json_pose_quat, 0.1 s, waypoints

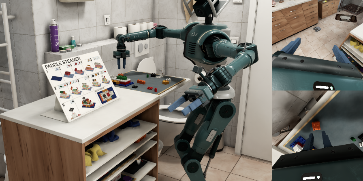R 530 -411 961, 0 0 -100, -90 -43 0, 29. L 356 837 1098, 82 33 -47, 23 -94 -25, 110. Base. Camera 570 1891 1506, -6 -95 -30, -100 6 0
{"right": {"position": [0.530, -0.411, 0.961], "rotation": [0.000, -0.847, 0.532, 0.002], "gripper": 0.029}, "left": {"position": [0.356, 0.837, 1.098], "rotation": [0.170, -0.858, -0.038, -0.484], "gripper": 0.110}, "base": [0.000, 0.000, 0.000]}

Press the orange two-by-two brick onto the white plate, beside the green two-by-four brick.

{"right": {"position": [0.530, -0.427, 0.934], "rotation": [-0.003, -0.829, 0.559, 0.004]}, "left": {"position": [0.355, 0.838, 1.098], "rotation": [0.171, -0.857, -0.039, -0.485]}, "base": [0.000, 0.000, 0.001]}
